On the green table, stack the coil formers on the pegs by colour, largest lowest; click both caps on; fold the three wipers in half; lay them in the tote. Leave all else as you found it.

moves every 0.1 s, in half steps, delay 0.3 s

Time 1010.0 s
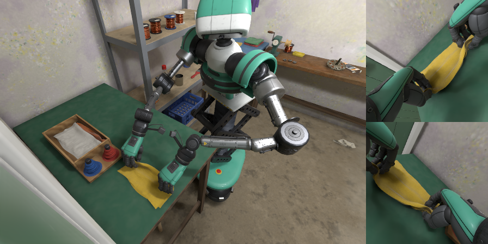C543 R446671363496600492454491412001t516542622i521557625m504559625r487554622l472556610e469636473 L481672340493600494577509563000t516458622i521444625m504442625r487446622l473445610e589616351

R497476500 L498472499i500508497
R498476499499500502500 L497472497499500502500
R497476497497500500500r500499500l500499500 L497474495499500502500
R495478496496502502500 L497476495497500503500
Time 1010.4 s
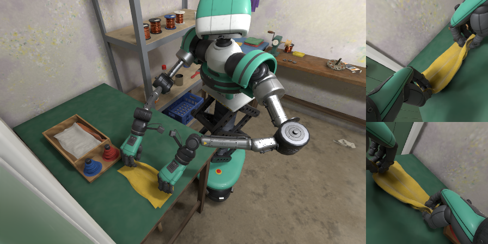C543 R445669363496600492454491412000t516542622i521557625m504558625r487554622l472556610e468635473 L481670339493600494577509563000t516458622i521444625m504444624r487447621l473445610e589616351

R495478496 L495476493497500503500
R497478495496500502500 L495476493497500503500
R497476495496500502500 L495474493497500503500l500501500
R497478497496500502500 L495476493497500503500
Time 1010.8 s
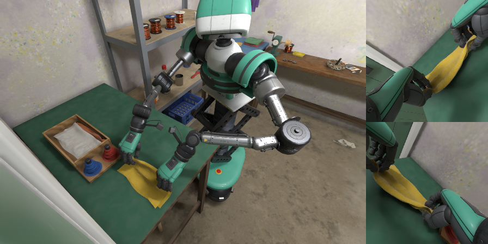C543 R445664363495599490454489412000t516542622i521557625m504558625r487554622l472556610e468634473 L480665338492599493577511563000t516458622i522444625m504444624r487448621l473445610e589615351

R497476497496500502500 L495476493497500503500
R495478496496500502500 L495476493497500503500
R497482495 L497480495497500503500
R500486497499500502500 L498484496
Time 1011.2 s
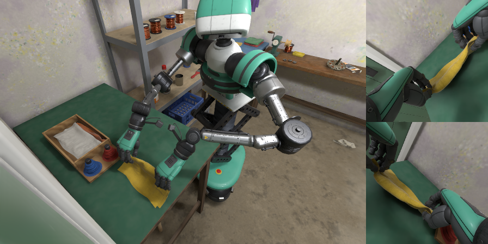C543 R444660362494599488454486412000t516542622i521557625m504558625r487553622l472555610e467633472 L479660337489599491576514563000t516458622i522444625m504444624r487448621l473446610e589614350

R500492500499500502500 L500492497499500502500
hold
R500500500
hold
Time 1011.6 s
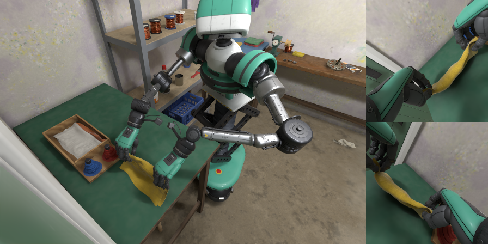C543 R443656361493599486454484413000t516542622i521557625m504558625r487553622l472555610e467632472 L478656335487599490576516563000t516458622i522444625m504444624r487448621l473446609e589613350

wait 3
R498492499497500500500 L498492499499500502500
R497484495496500502500 L495482496497500503500
R494474492495500503500 L494472492495500506500
R493466489492500504500 L492466488495502506500
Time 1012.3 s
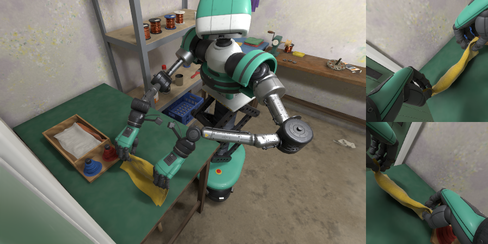C543 R443656361492599485454483413000t516542622i521557625m504558625r487553622l472555610e467632472 L478655335487599489576517563000t516458622i522444625m504444624r487448621l473446609e589613350

R490462490491502505500 L492462488494502508500
R489460488491502505500 L489462488494502508500
R489460488491502505500 L489462491494502508500
R488462490492502504500 L489462491494502508500
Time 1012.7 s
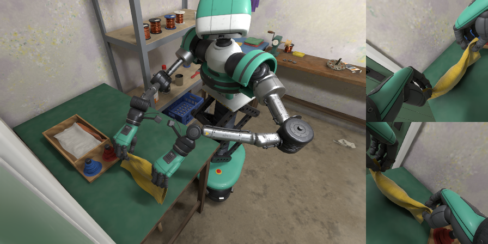C543 R442651359490598482455479413000t516542622i521557625m504558625r487553622l472555610e466631472 L477651334484598487576521562000t516458622i522444625m504444624r487448621l473446609e589612350

R487464494492502504500 L488462493494502508500e497488497
R484464497491504505500 L484464494494504508500
R481462498491504505500i500492497 L483464496494504508500
R481464498493504505500 L483464499494504508500
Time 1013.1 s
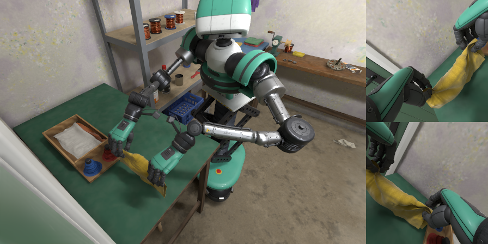C543 R439643357487596476454472416000t516542622i521557625m504558625r487553622l472555610e466628471 L474643331478596483575528560000t516458622i522444625m504444624r487448621l473446609e589611350

R483464496493504505500 L484462497494504508500
R484464497491504505500 L484464497495504509500
R480464502491504505500e489488507 L480466502496504507500
R476468506492504506500 L476468506495504506500
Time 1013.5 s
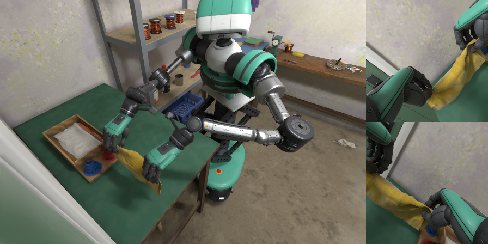C543 R436635356483594470453466419000t516542622i521557625m504558625r487553622l472555610e465626470 L471635330473594479575534556000t516458622i522444625m504444624r487448621l473446609e588610349

R474470510493504505500 L474470510494504508500
R474474512492504504500 L474474512494504508500
R473472514492504504500 L474474512495504509500
R473474514492502506500 L474474512495504509500
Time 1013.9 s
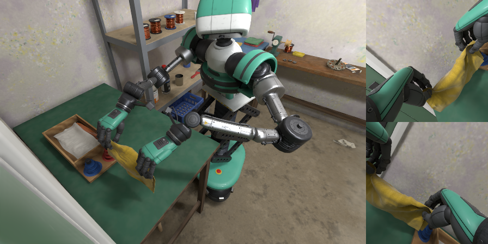C543 R432628356479591466452460422000t516542622i521557625m504558625r487553622l472555610e463624471 L466628330467592477575540553000t516458622i522444625m504444624r487448621l473446609e585609349

R478478511493502505500 L478478511495504506500m500502499
R482484509495502503500 L484484510496504505500
L492490504
hold
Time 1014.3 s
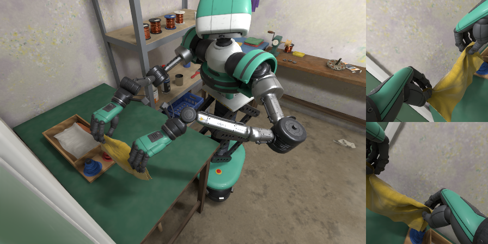C543 R426623358475589461452454426000t516542622i521557625m504558625r487553622l472555610e461624474 L461623332461589475574546549000t516457622i522444625m504444624r487448621l473446609e581610349

hold
hold
hold
hold
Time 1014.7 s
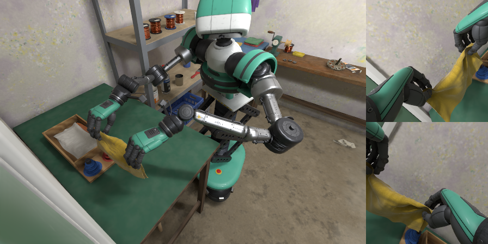C543 R424621359473587459452451427000t516542622i521557625m504558625r487553622l472555610e460624475 L458621333459587474574549547000t516457622i522444625m504444624r487448621l473446609e580611349

hold
Re507508495
Re524524484
Re541536472
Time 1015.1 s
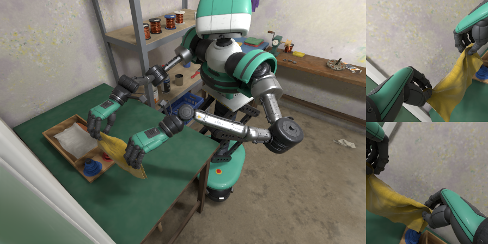C543 R424621359473587459452451427000t516542622i521557625m504558625r487553622l472555610e460624475 L458621333459587474573549547000t516457622i522444625m504444624r487448621l473446609e580611349

Re551536467
Re555532465
Re556526463
Re559520463
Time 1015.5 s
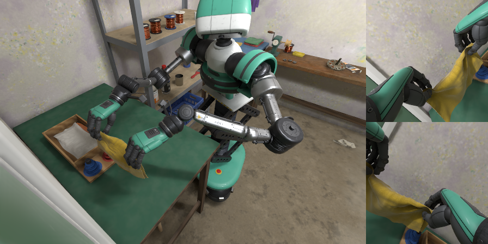C543 R424621359474587459452451427000t516542622i521557625m504558625r487553622l472555610e464628472 L458621333459587474574549547000t516457622i522444625m504444624r487448621l473446609e580611349

R500502500e548512470
Re527504483
hold
hold
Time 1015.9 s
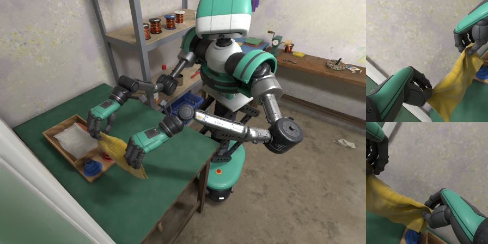C543 R424621359474587459452451427000t516542622i521557625m504558625r487553622l472555610e476633464 L458621333459587474573549547000t516457622i522444625m504444624r487448621l473446609e580611349

hold
hold
R499498502 L499498502
R494496508 L492498506
R484494513499502502500e484502513 L484496513499502502500
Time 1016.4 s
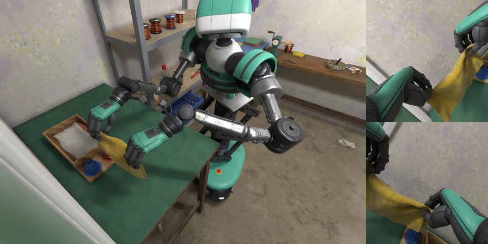C543 R424621359474587459452451427000t516542622i521557625m504558625r487553622l472555610e479634462 L458621333459587474573549547000t516457622i522444625m504444624r487448621l473446609e580611349

R475494521497502503500e470502524 L475494521497504503500
R466492526495504503500e463502532 L467494527496504505500
R462490531495504503500e462500536 L462492531496504505500
R462492531496504502500e462498536 L462494531498504506500
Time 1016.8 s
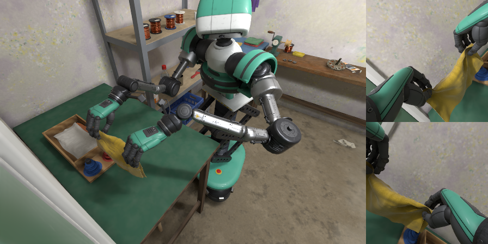C543 R422621360473587459452451428000t516542622i521557625m504558625r487553622l472555610e478634463 L456620335458587474574549546000t516457622i522444625m504444624r487448621l473446609e578611349

R463492529496502502500e462496536 L463492529498506506500
R463492529495502503500e464496538 L463494529496506505500
R463490529495504503500e465492539 L463492529496504505500
R462492531495504503500e465490539 L462492531496504505500
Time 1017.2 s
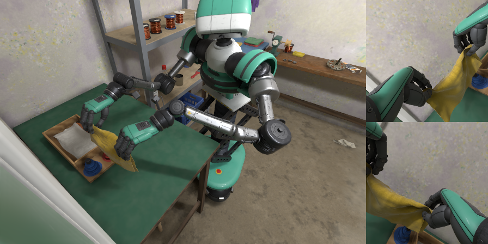C543 R414619366470585457451448431000t516542622i521557625m504558625r487553622l472555610e470634470 L449619341454585473573553543000t516457622i522444625m504444624r487448621l473446609e571613350

R465494530497504503500e468490539 L463496529499504504500
R465498530497504503500e468490539 L463500529499504504500
R463498529497504503500e470488540 L465500530499504504500
R462500531496504502500e474486538 L462498531497504503500
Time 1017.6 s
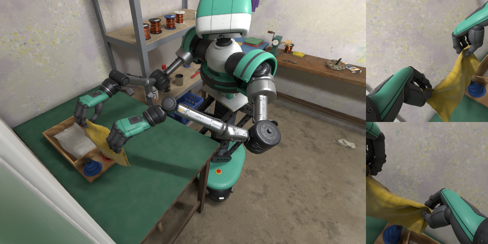C543 R406618372467583455451444434000t516542622i521557625m504558625r487553622l472555610e463633478 L441618347451583473573556539000t516457622i522444625m504444624r487448621l473446609e564615351

R462498531e482490532 L462498531497504503500
R462498531496502502500e488496524 L462498531497504503500
R463502529497504503500 L465502530499504504500
R463500529497504503500 L463500529499504504500
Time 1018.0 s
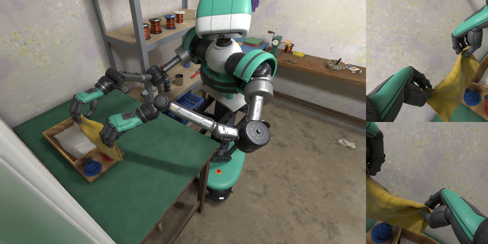C543 R398617378464581454450442436000t516542622i521557625m504558625r487553622l472555610e457630486 L433618353448581474573558537000t516457622i522444625m504444624r487448621l473446609e557616353

R463498529497504503500 L463500529499504504500
R462500531497504503500 L463498529496504505500
R462500531497504503500 L463498532497504503500e467498514
R465500530496504502500 L463500532497504503500e466496516
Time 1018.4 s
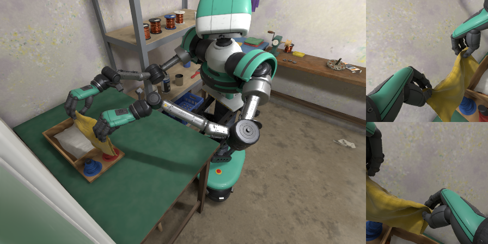C543 R390617384462580454449440438000t516542622i521557625m504558625r487553622l472555610e455630490 L425618359446580474572560534000t516457622i522444625m504444624r487448621l473446609e550617356

R463500532496504502500 L463500529499504504500
R465500530 L463500529
R463502529499504502500 L463502532499502504500
R462502531499504502500 L463502532497502503500
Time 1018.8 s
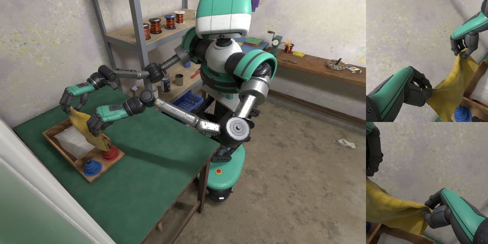C543 R383617390459578453449437441000t516542622i521557625m504558625r487553622l472555610e454630494 L417618366443578475572562531000t516457622i522444625m504444624r487448621l473446609e543617360

R463504532497502503500 L465504530499502502500
R463500532497502503500 L465502530499502502500
R459502537 L463502532499502502500
R458500541499504502500 L460500539497504503500e470492524
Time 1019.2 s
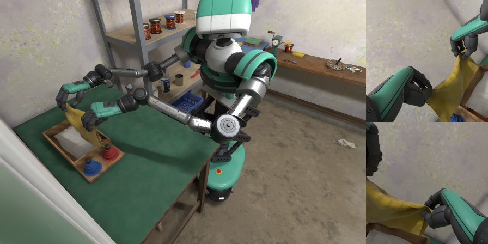C543 R375618396457577453448436443000t516542622i521557625m504558625r487553622l472555610e453629497 L410618372441577475571564530000t516457622i522444625m504444624r487448621l473446609e536618364

R498498509498500499500 L503496505500500500500e505500497 B500500500
hold
L513498490498498499500
hold
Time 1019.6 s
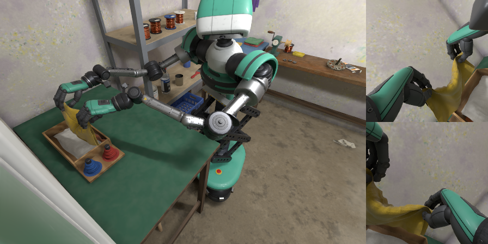C543 R372619397457576452449436443000t516542622i521557625m504558625r487553622l472555610e452629499 L403619377439576476570565528000t516457622i522444625m504444624r487448621l473446609e529618370

hold
R496500505 L499500504
Re505506494
hold
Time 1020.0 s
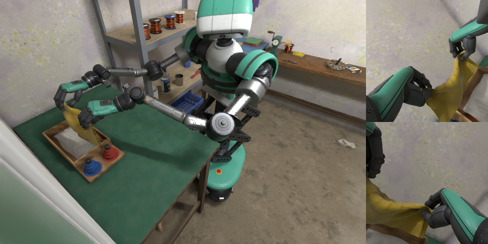C543 R372619397457577452448436444000t516542622i521557625m504558625r487553622l472555610e452629499 L406619374440576475571565529000t516457622i522444625m504444624r487448621l473446609e531618368

R499502502e509510489
Re506508492
hold
hold
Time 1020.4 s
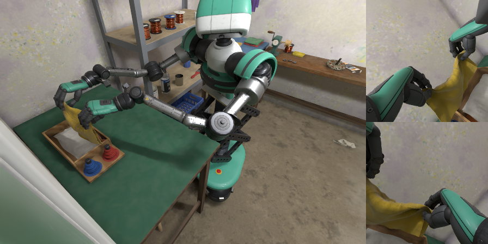C543 R372619398457577452448436444000t516542622i521557625m504558625r487553622l472555610e453629498 L406619375440576475571565529000t516457622i522444625m504444624r487448621l473446609e531618368

hold
hold
hold
R500500500
